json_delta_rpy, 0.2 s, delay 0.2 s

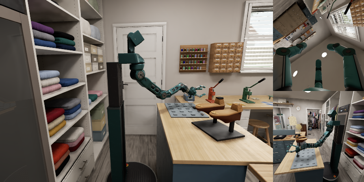R 756 303 1118, 98 17 10, -17 43 89, 64, tips 0 -47 153, 32 18 153, -32 19 153. Base. Camera 161 -1211 1433, -7 98 -21, 100 7 -2

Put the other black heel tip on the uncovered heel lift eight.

{"arm": {"position": {"x": -8.0, "y": 11.5, "z": -15.3}, "rotation": {"roll": -13.6, "pitch": 1.8, "yaw": 6.8}}}
